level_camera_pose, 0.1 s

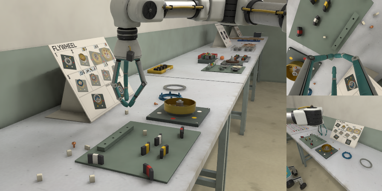R -49 268 896, -1 100 9, -93 -5 36, 26, tips 0 -7 200, 5 3 200, -40 23 200. Base. Camera 356, 0 26 96, 100 0 0
R488567474499600509407495536026t500500500i500500500m500500500 B500500500

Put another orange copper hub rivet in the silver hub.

R483568470496600509401495515025i499499500
